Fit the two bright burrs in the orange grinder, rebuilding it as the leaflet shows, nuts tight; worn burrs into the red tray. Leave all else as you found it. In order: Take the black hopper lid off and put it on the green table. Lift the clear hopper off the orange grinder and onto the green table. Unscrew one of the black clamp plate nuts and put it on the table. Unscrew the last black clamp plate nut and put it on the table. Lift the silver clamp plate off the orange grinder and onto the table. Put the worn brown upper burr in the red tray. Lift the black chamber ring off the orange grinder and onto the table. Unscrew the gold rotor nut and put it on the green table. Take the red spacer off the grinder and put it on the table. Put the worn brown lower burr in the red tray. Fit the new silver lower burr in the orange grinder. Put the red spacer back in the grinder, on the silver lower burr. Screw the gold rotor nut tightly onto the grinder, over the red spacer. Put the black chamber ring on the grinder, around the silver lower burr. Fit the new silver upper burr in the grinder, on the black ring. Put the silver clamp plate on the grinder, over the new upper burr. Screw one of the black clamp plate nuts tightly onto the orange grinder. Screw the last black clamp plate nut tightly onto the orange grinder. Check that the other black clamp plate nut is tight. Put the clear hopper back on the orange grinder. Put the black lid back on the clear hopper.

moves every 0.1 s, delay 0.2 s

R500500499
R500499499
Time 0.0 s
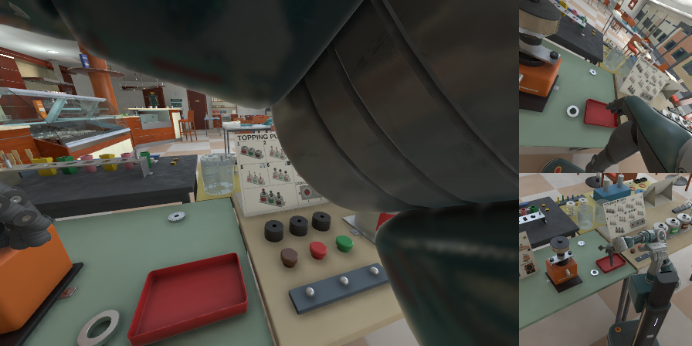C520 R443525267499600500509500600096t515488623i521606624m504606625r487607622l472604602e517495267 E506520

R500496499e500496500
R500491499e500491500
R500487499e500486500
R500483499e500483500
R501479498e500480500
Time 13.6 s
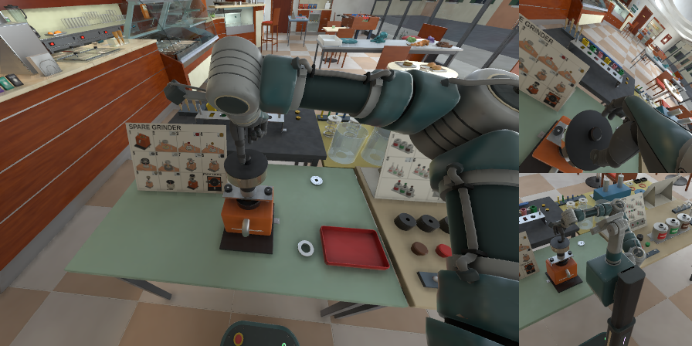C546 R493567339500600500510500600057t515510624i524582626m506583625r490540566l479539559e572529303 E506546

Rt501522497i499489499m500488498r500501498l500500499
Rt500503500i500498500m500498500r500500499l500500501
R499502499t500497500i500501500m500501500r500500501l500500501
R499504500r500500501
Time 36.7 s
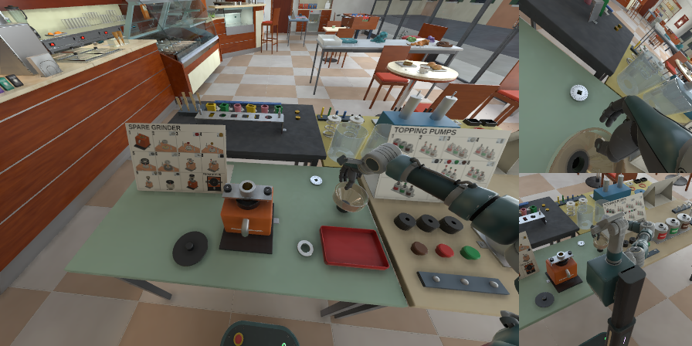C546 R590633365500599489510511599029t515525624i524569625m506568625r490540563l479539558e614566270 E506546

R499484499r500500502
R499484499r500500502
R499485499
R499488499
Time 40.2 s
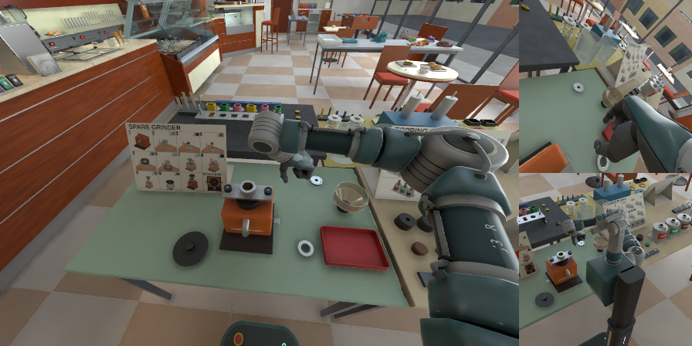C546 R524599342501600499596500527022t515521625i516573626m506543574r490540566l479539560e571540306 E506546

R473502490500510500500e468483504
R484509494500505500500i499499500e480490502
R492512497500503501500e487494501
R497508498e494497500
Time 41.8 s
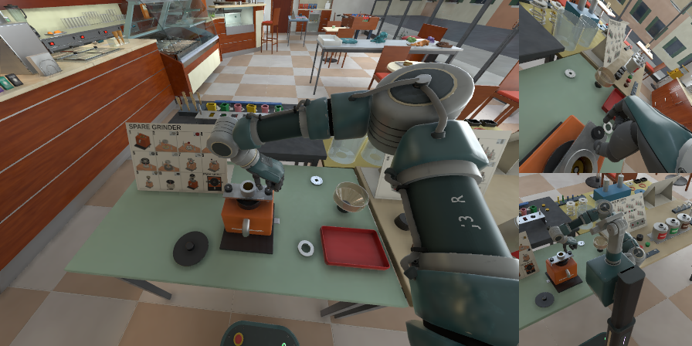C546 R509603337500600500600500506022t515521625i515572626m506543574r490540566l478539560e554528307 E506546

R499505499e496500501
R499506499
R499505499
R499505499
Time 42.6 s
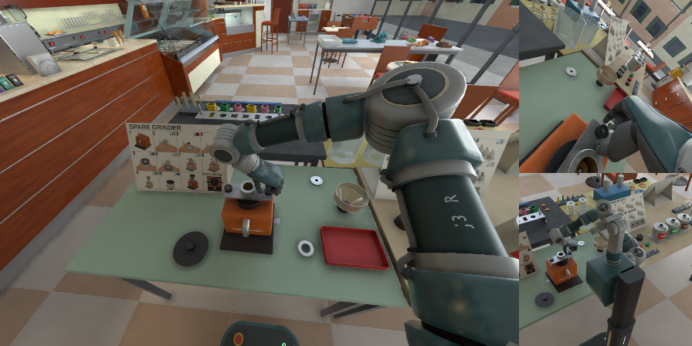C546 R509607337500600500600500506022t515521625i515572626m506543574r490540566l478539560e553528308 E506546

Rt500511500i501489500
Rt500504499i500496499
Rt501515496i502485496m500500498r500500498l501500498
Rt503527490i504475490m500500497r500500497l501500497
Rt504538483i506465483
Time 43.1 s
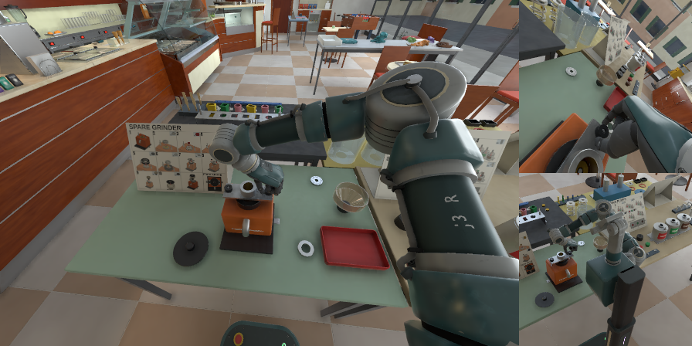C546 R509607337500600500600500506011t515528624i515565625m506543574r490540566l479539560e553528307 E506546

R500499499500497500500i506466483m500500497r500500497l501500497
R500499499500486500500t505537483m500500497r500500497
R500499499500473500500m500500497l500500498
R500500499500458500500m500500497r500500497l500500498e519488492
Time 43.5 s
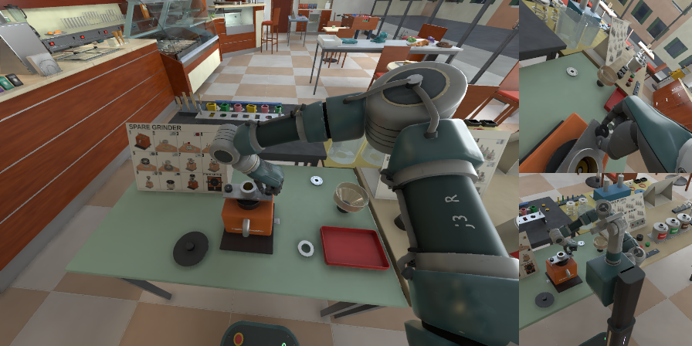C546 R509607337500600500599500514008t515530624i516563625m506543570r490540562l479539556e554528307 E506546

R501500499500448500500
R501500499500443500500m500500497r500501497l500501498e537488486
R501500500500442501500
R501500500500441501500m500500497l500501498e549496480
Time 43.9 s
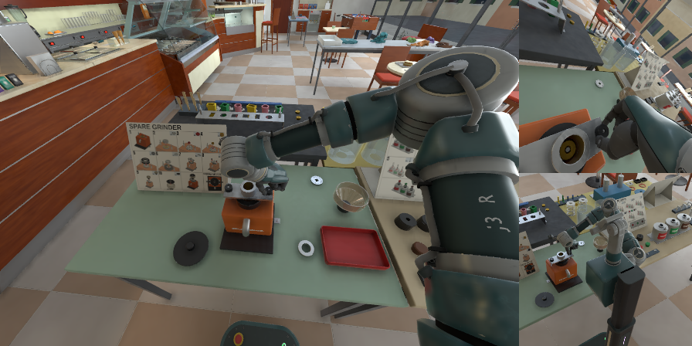C546 R509607338500600500569500573008t516530624i516563625m506544567r491540559l479539554e564523303 E506546

R501500500500445501500m500501498r499501498
R500500500500455500500
R500500500500468500500
R500500500500483500500t501536483m500501499r500502499l500501499e515501491
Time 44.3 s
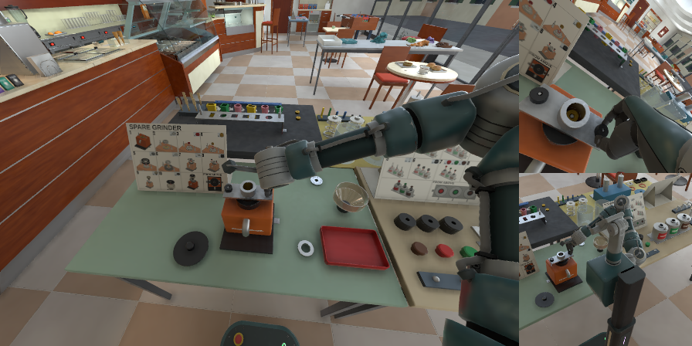C546 R509607338500600500501500600009t518530624i516563625m506544564r490541557l479540552e582523296 E506546

R500500500500494501500
hold
hold
R500500500500489500500t499534485i505469485
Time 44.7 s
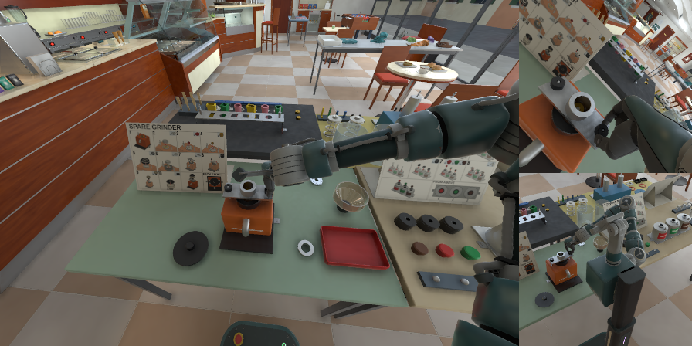C546 R509607338500600500485500599009t519530624i516563625m506545563r490543556l478541551e585523294 E506546

R500500500500477500500t498529488i504473488
R500500500500469500500t498526490i504476490e516498488
R500501500499467500500t498524491i502478491e508488489
R499501499499466500500t500522492i499480492
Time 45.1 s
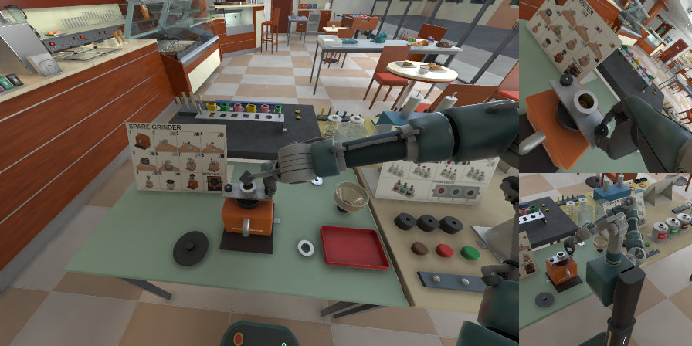C546 R509607338501600500459500591009t516530624i520563625m506545563r490543556l478541551e590523290 E506546

R499500500499468501500t504520494i496481493
R501500501500472501500t504519494i500481493e508508497
R500500502500474501500t504518495i501482494e516529501
R499500501500474500500e521544503
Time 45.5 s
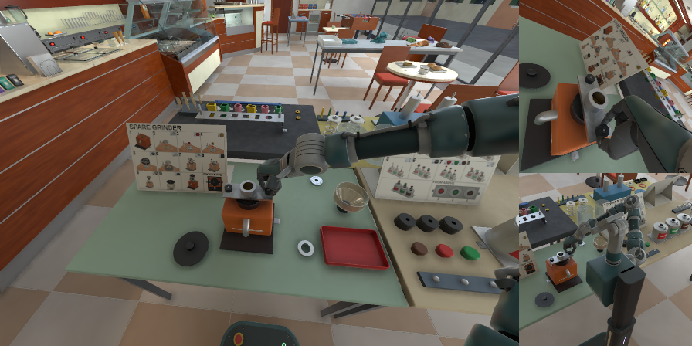C546 R509607338501600500424500564010t515530624i516564625m506545563r490543556l478541551e591520288 E506546

R499500501499471501500t500518494e518552505
R499500500499465501500
R498499500499460501500t497517494
R498499500500454501500i503482494
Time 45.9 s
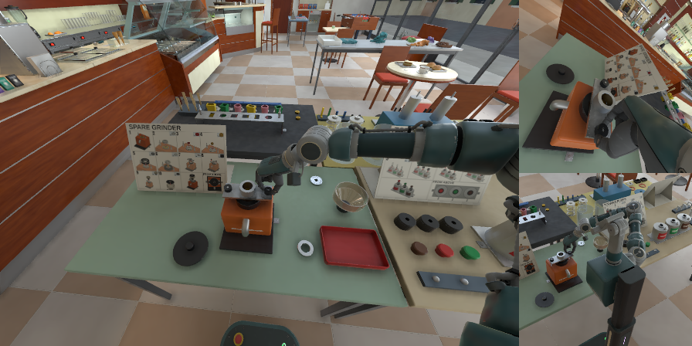C546 R509607338501600500404501528009t519530624i515564625m507545563r490543556l478541551e597538290 E506546

R498499500500448501500t496516495
R498499500499444501500e466520526
R498499500499442500500
R498499500499441500500e452507527
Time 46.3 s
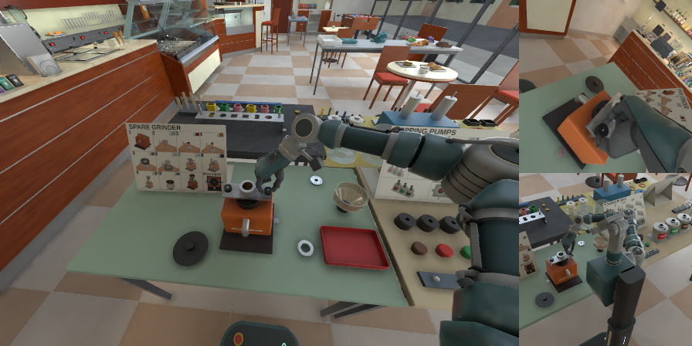C546 R509607338500600501408501460009t517531624i515565625m507545563r490543556l478541551e589550298 E506546

R498499500499441500500
R498499500499441500500e448499521
R498500500500442500500
R498499499500442500500e457490512
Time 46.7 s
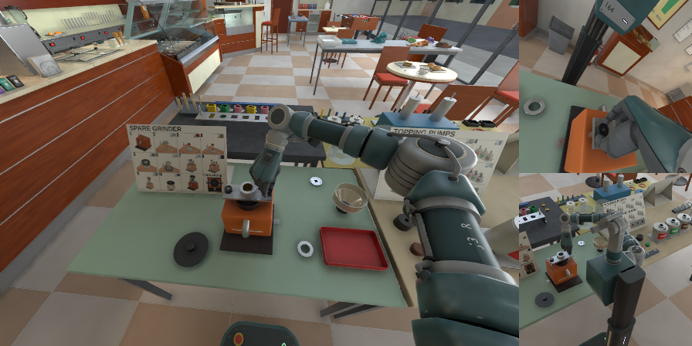C546 R509608338500600500468500405009t517531624i515565625m507545563r490543556l478541551e570553307 E506546

R498499499500442499500e462483508
R498499499500447499500e470482505
R498499499500458499500
R499500499499471499500e487487500
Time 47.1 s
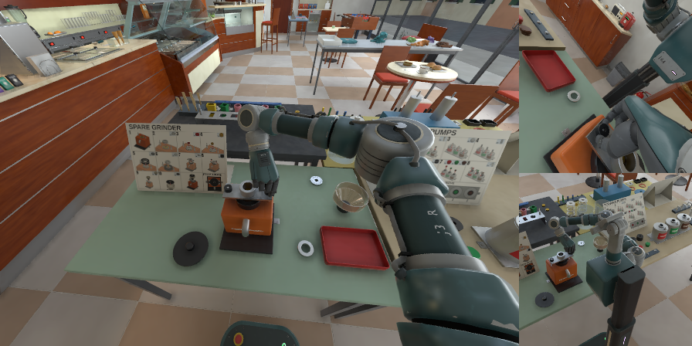C546 R509607338500600500544500410009t515531624i515565625m507545563r490543556l478541551e557546311 E506546

R499500499500483499500
R498499499500492500500e495490499
R498500499500497500500
hold
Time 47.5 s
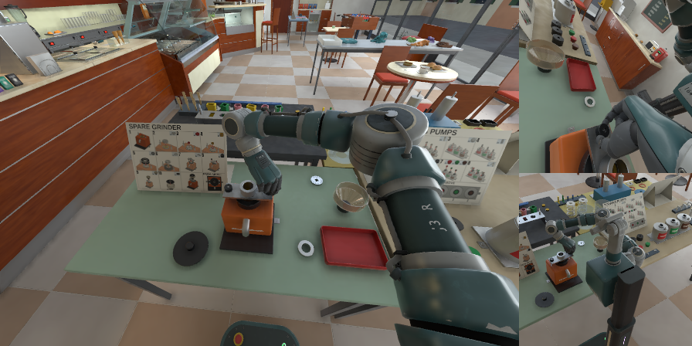C546 R509607338500600500568500427009t514531624i515565625m507545563r490543556l478541551e554542311 E506546

hold
R499500499500501500500t499511497i502486496
R499500499500503500500t500504499i501495499
R499500499500512500500t500499500i500501500
R498500499500523500500t500499500i500501500
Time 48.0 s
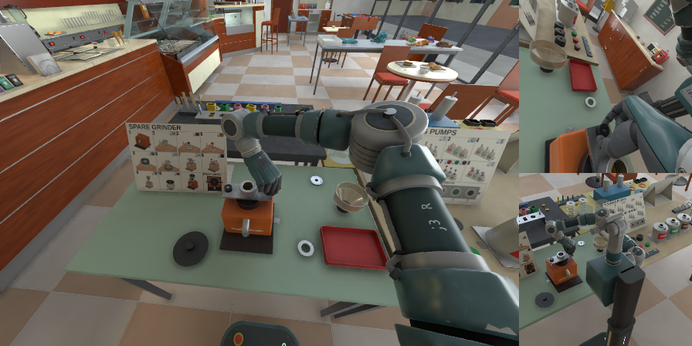C546 R509607337500600500568500427010t514530624i515565625m507545563r490543556l478541551e553542311 E506546

R499500499500538500500t500498500i500502500e511506499
R499500499501550500500t501498500i500502500
R500499499501557499500t501493500i500505500m500499502r500499501l500499501e529505495
R500499498500558500500i500505500m500499505r500499502l501498503
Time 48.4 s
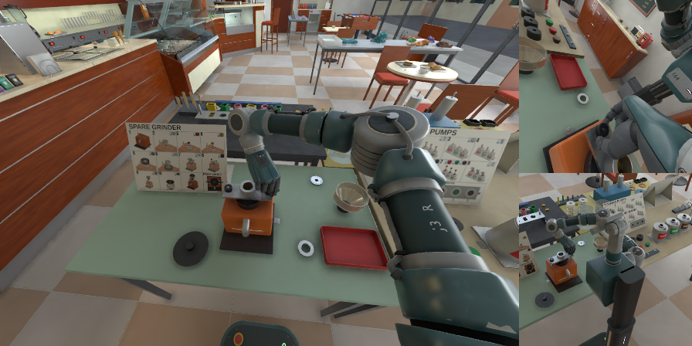C546 R509607337500600500535500406013t514528624i515568626m507545563r490543556l478541551e558544310 E506546

R500499498500558500500i500503500m500500506r500498506l501498505e543501487
R500499499500559500500m500500506r500499504
R499499499500559500500m500500506r500497504e547494479
R499499499500558501500m500499505r500498503l500500502
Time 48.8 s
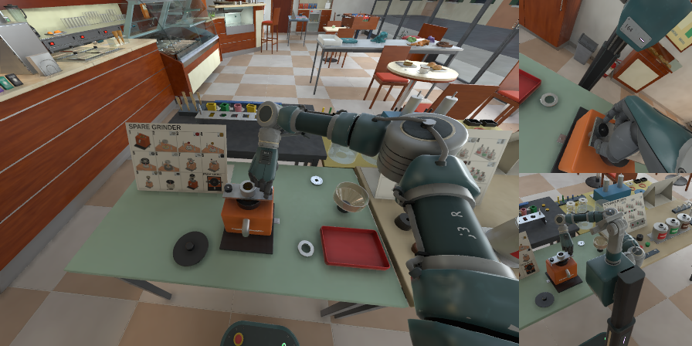C546 R509607337501600500455500410021t515522624i515573626m507544568r490541560l479539555e574544305 E506546

R499499498501558500500m500500502r500499503e543484472
R500500498501558500500m500500502r500500502l500500502e535476472
R499499499501555500500l500500502
R499499499501551500500r500501502e509458479
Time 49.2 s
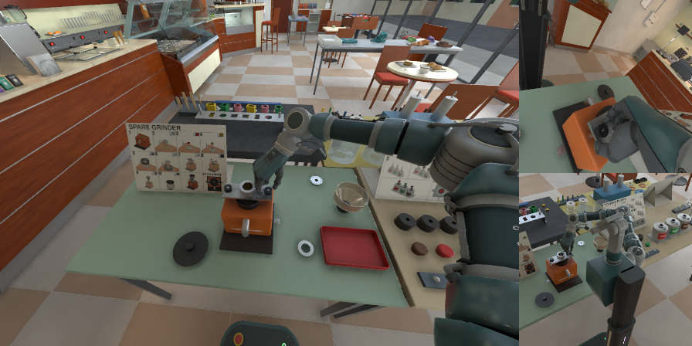C546 R509607337501600499404501472021t515522624i515573626m507544573r490539564l479539557e590538295 E506546

R499499498501540500500l500500502
R499499498501526500500
R499500499500516500500
R500500500500513500500
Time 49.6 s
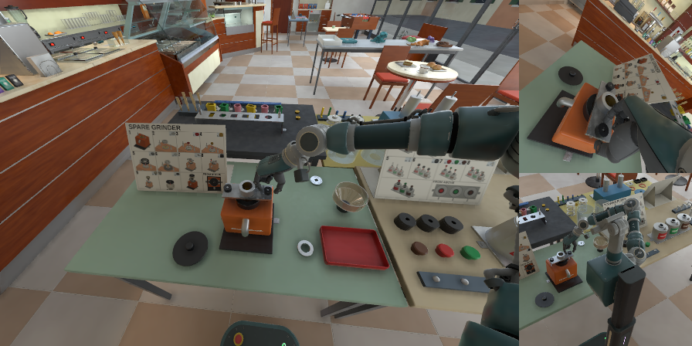C546 R509607338500600500406500535021t515522624i515572626m507544574r490540566l478539559e591522289 E506546

R500500499500512500500
R499500498501512499500e473467497
R499500498501513499500e469466497
R499499499500513499500e472473497
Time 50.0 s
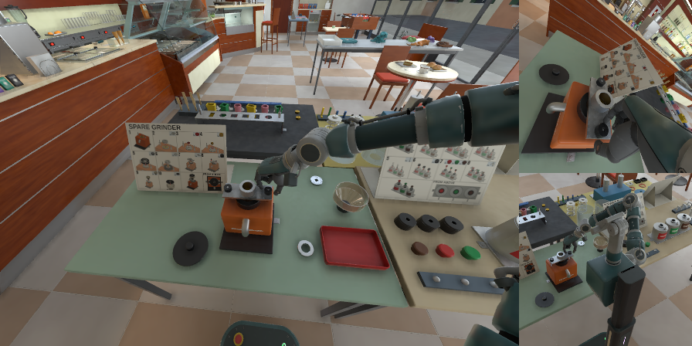C546 R509607338500600499414500552021t515522624i515572626m507544574r490540566l478539560e583511287 E506546

R500500499500513500500e484486498
R500500499500513499500e494495499
R499500498500515500500
R498500499500517500500
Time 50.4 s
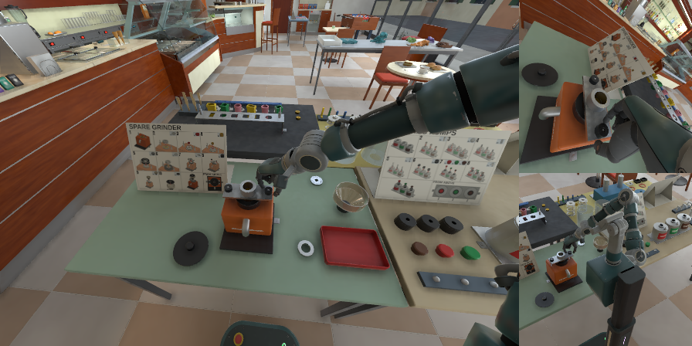C546 R509607338500600500425500566021t515522624i515572626m507544574r490540566l478539560e576503286 E506546

R498500499500518500500
R499500499500519500500e516520506
R498500499501518500500
R498500499501520499500
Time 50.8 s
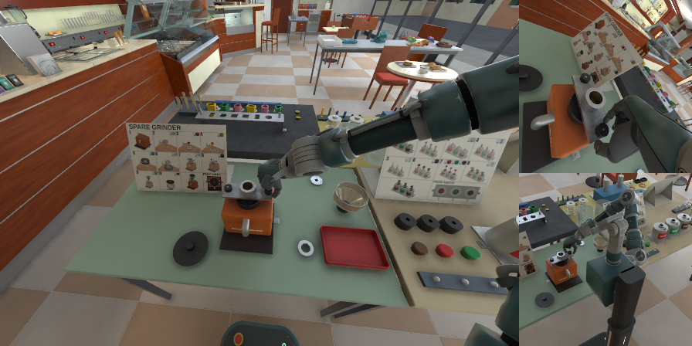C546 R509607338500600499442501582021t515522624i515572626m507544574r490540566l478539560e581509288 E506546

R498500499500532499500e488505510
R498500499500547499500e480510518
R498499499501555499500
R499500499500558499500
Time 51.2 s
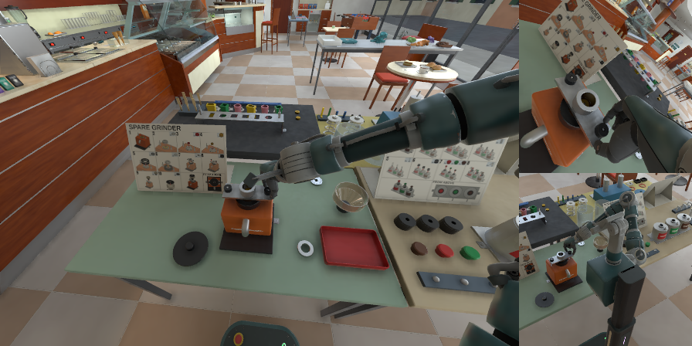C546 R509607338500600500478500597021t515522624i515572626m507544574r490540566l478539560e578513292 E506546

R499500499500558499500e457510523
R498500499500558499500e467530526
R498499499500558499500
R500501498499557499500
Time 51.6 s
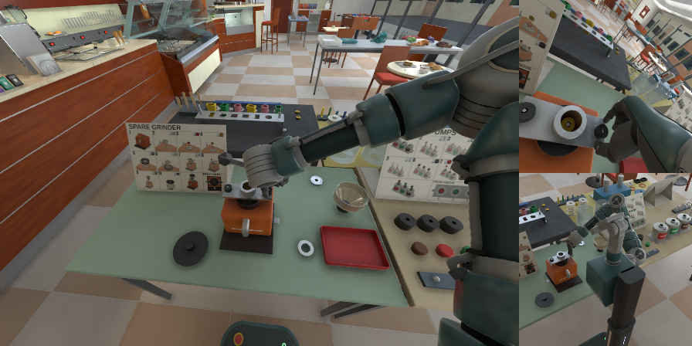C546 R509607338499600500555500583021t515522624i515572626m507544574r490540566l478539560e564519302 E506546

R499500498500548499500e471511510
R498500498500537499500
R498499498500524499500
R499500499499515500500
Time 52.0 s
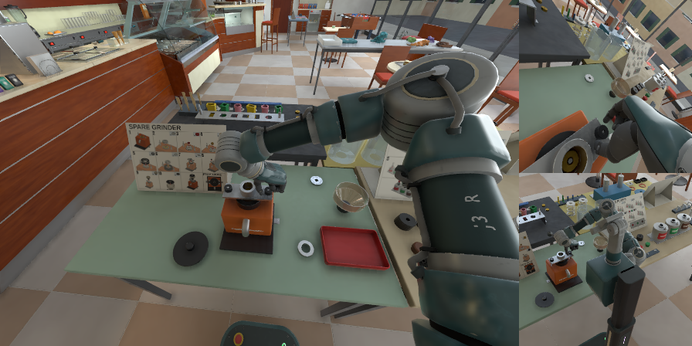C546 R509607337500600500597500525021t515522624i515572626m507544574r490540566l478539560e554526306 E506546

R499500499500507500500
R499500499500503500500
hold
hold
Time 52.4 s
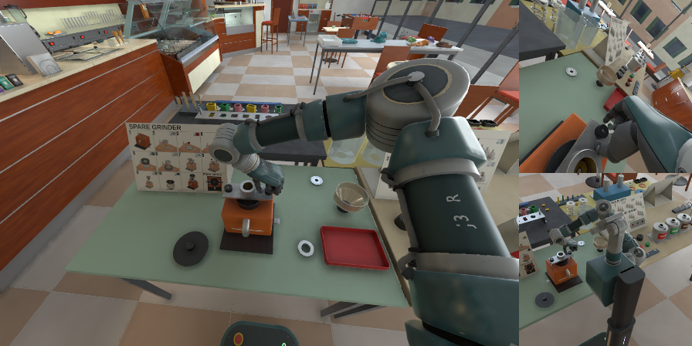C546 R509607337500600500600500506021t515522624i515572626m507544574r490540566l478539560e552527307 E506546

Rt500502500i500497500
Rt500507500i500492500
Rt500511500i500488500
Rt500511500i500492500
Rt500503499i500496498l501500499
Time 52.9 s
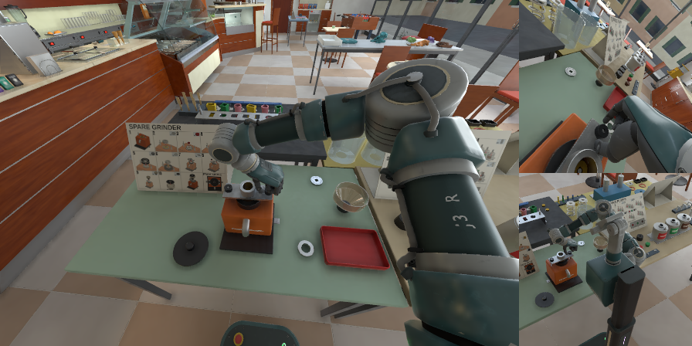C546 R509607337500600500600500506015t515525624i515568626m507544574r490540566l478539560e552527307 E506546

Rt501509497i502490496m500500497r500500498l501500497
Rt501515495i503483494r500500497
Rt502517495m500500497
R499499499500498500500t502517495i503483495m500500497r500500497l501500497
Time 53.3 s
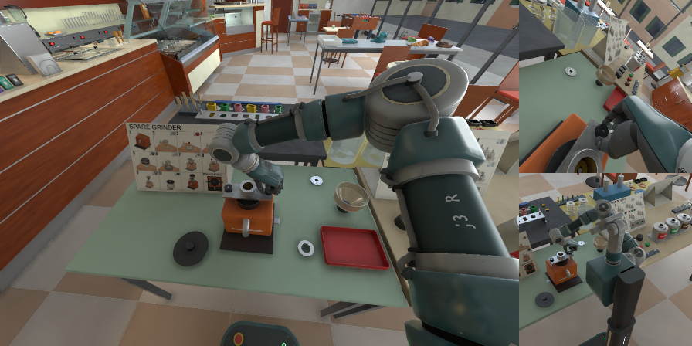C546 R509607337500600500600500506011t515528624i515564625m507544573r490540565l479539558e552527307 E506546

R499499499500489500500m500500497r500500497
R500499500500477500500t501517495m500500497e507491496
R500499500500462500500i502483494m500500497r500500497l500500498
R500500500500450500500
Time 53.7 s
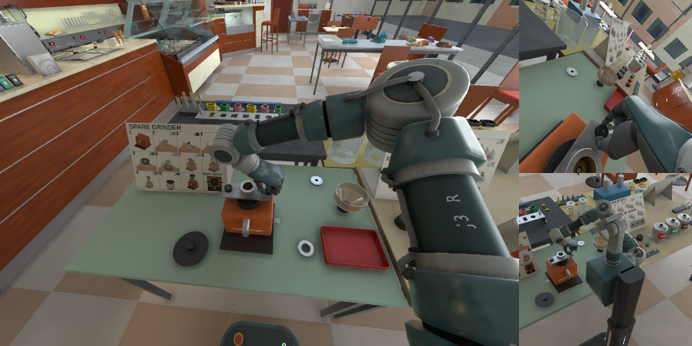C546 R509607337500600500599500516010t515529624i516564625m507544569r491540561l480539555e554526306 E506546

R500500499500444501500m500500497r500501497l500500498e535488487
R500500499500443501500
R500500499500442501500m500500497r499501498l500501498e546494481
R499500499500442501500
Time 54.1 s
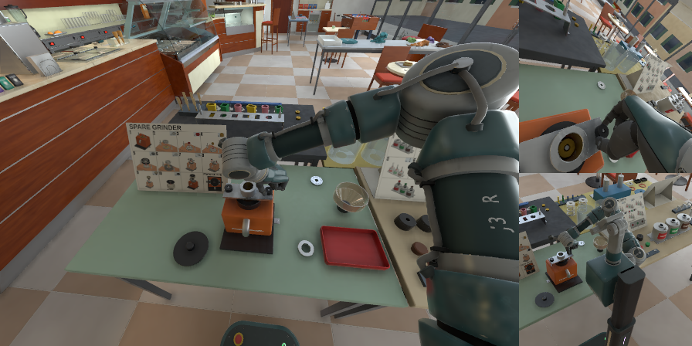C546 R509607337500600500565500576010t515529624i515563625m507544566r491540558l479539553e566521302 E506546

R499500498500442501500e550504476
R499500498500443501500m500501499r500502499l500501499
R499500498500450501500e534503479
R500500498499458501500e518494484
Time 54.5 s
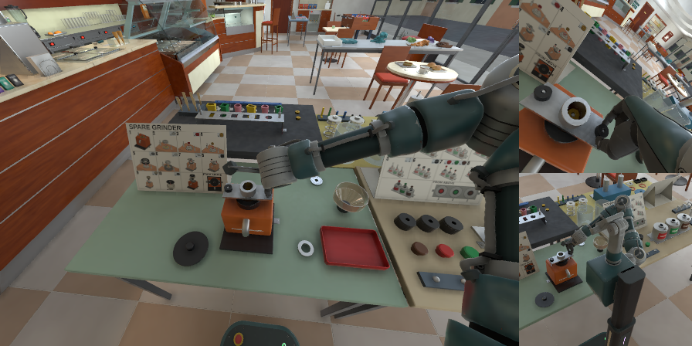C546 R509607338500600500489500599010t516529624i515563625m507544564r490541557l479540551e585521293 E506546

R500500498499463500500e504486489
R500500499499467501500
R499500499500471501500e508507497
R499500500500473501500e519530501
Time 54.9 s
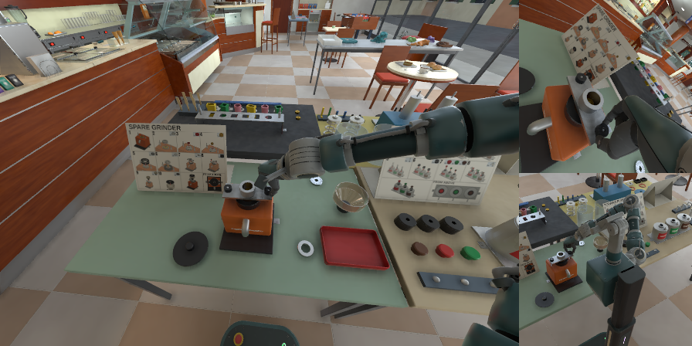C546 R509607337501600500435501576010t515530624i515565625m507545563r490543556l478541551e589517288 E506546

R499500500500474501500e523546503
R499500499499471501500e520553505
R498499499500465500500
R498499499500459500500
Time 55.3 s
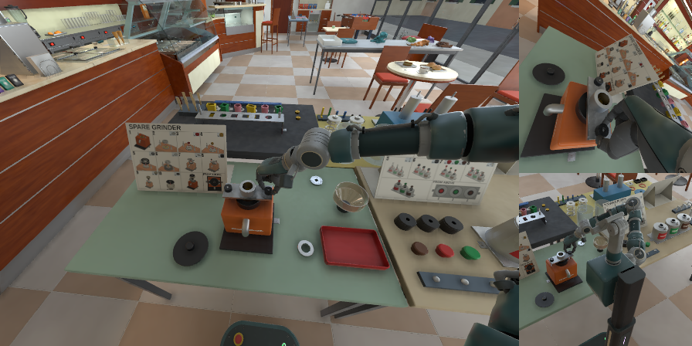C546 R509607338500600500411500546010t515530624i515565625m507545563r490543556l478541551e597532289 E506546

R498499499500453501500
R499499499500447501500
R499499499500443501500e464520528
R498499499500441500500
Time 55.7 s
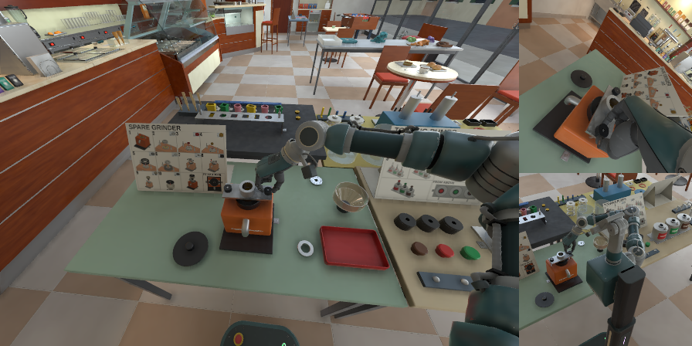C546 R509607337500600500401500489010t515530624i515564625m507545563r490543556l478541551e593548295 E506546

R499499499500441500500e451506528
R499499499500442500500
R499499499501442500500e450499521
R499499499501441499500
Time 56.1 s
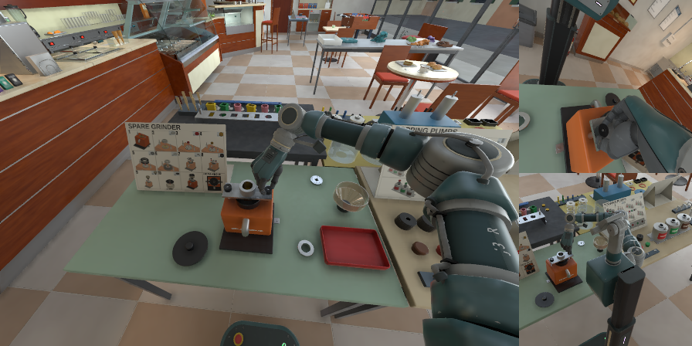C546 R509607337499600499441499420010t515530624i515564625m507545563r490543556l478541551e575551305 E506546

R499499499501441499500e456488512
R500499499501442499500e463482508
R500499499501449499500e473482504
R500499499501459499500
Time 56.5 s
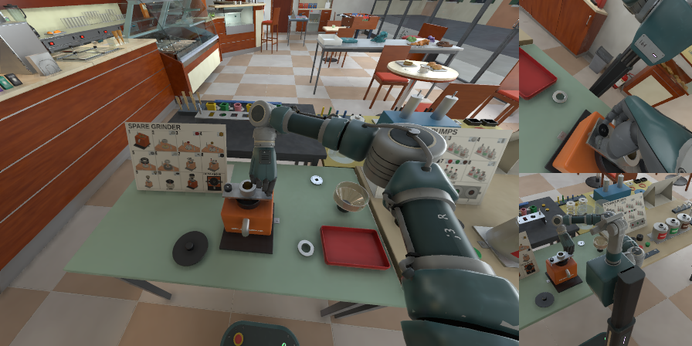C546 R509607337499600499518499402010t516530624i515564625m507545563r490543556l478541551e559547310 E506546

R500500499501472499500e488490501
R500500500501482499500e490486500
R500499500501490499500
hold
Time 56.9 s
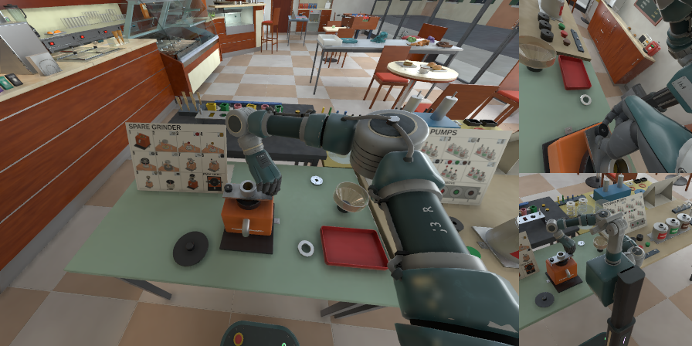C546 R509607337499600499565500424010t516530624i515564625m507545563r490543556l478541551e554543310 E506546

hold
hold
Rt500516495l500501500
R500500499501501499500t500508498i501492498
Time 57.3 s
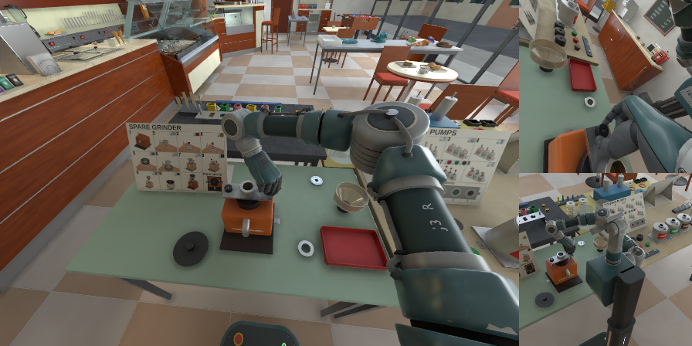C546 R509607337500600499569500428010t515530624i515564625m507545563r490543556l478541551e554542311 E506546

R500500499501503499500t501500500i500501500l500499500
R499499499500512500500t501499500l500499500e500500500
R499499499500523500500t501499500i500502500
R500500499500538500500t501498500i500502500
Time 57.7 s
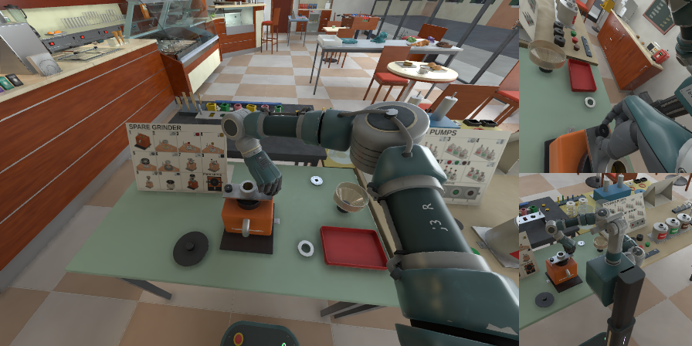C546 R509607337501600500566500425012t514528624i515565625m507545563r490543556l478541551e554542311 E506546

R499500499500550500500t500497500i500503500e521508497
R500500499500557500500t500494500i500506500m500499505r500498503l501499503
R499499499501558500500i500504500m500498507r500498506e537503491
R499500498500558500500i500503500m499498507r500498506l501499506e542500487
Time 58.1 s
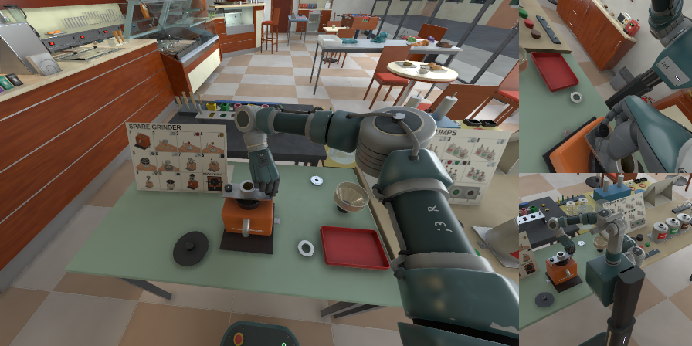C546 R509607337500600500515500401016t515526624i515568625m507545563r490543556l478541551e561544309 E506546

R499499499500559500500m499500506r500500503
R499499499500559500500m499500504r500500502e547495479
R499499499501558500500m500500502r500500502l500500502
R499499499501558500500m500500502r500499503l500500502e543485472
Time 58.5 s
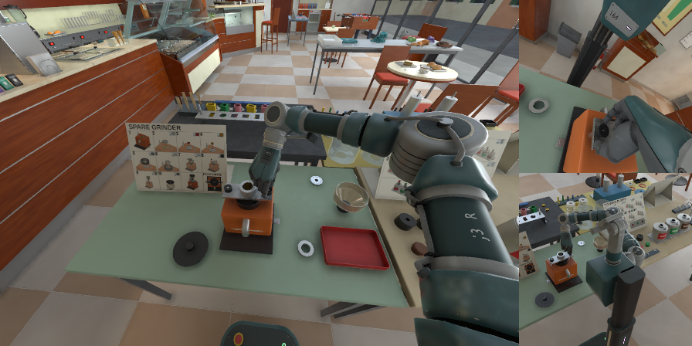C546 R509607337501600500438500422021t515522624i515572625m506543571r490541562l479539557e579543303 E506546

R499500499501558500500r500500502
R499499498501555500500r500500502e525470474
R499500498501551501500l500500501e509456478
R499499499501540501500
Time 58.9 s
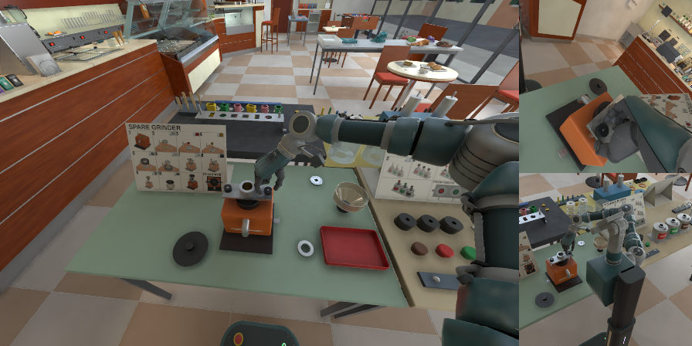C546 R509607338501600499400501491021t515522624i515573625m506543574r490540565l479539559e592535293 E506546

R499499499501526500500
R499500499500516500500
R499500499500513500500
R499500498500512499500
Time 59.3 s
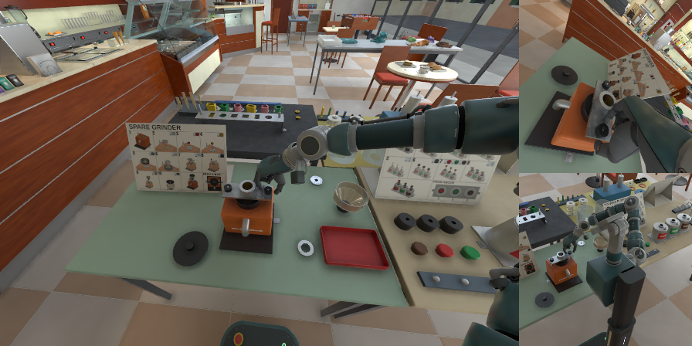C546 R509607338500600500407500538021t515522624i515573625m506543574r490540566l478539559e590521289 E506546

R499499498501512499500
R499500499501513499500e472471497
R500500499500513499500e476477497
R500500499500512499500e485487498
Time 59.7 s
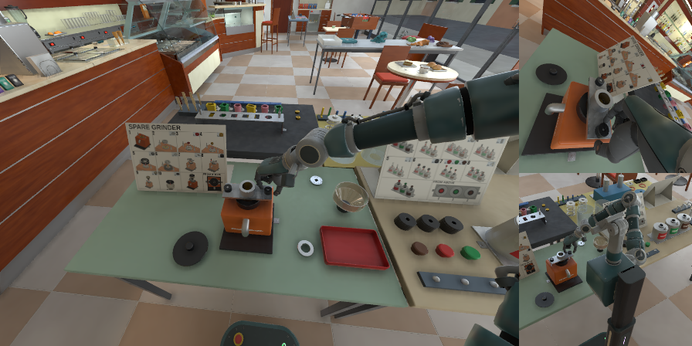C546 R509607338500600500417500555021t515522624i515573625m506543574r490540566l478539559e580507287 E506546

R500500499500513500500e494494499
R499500498500515500500
R498500498500517500500
R498500499501517500500
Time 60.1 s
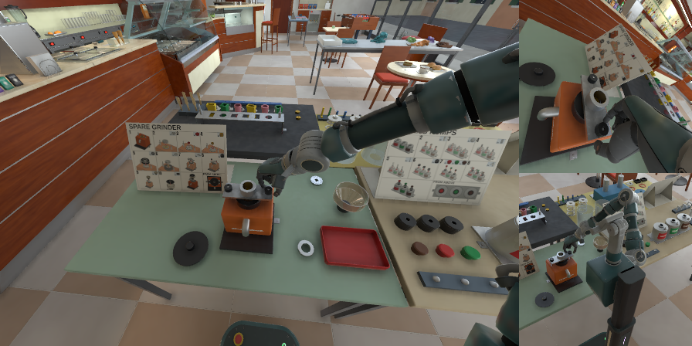C546 R509607337500600499428501569021t515522624i515573625m506543574r490540566l478539559e576503286 E506546

R499500500501517500500
R498499499500517500500
R498499499500518500500
R498500499500527499500
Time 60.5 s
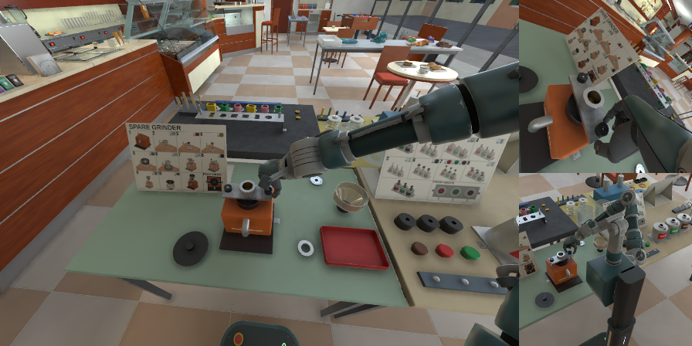C546 R509607338500600500447500585021t515522624i515573625m506543574r490540566l478539559e581510288 E506546

R498500499500542499500e484511517
R498500499501554499500e472512523
R498500499501558499500
R498500499500558499500
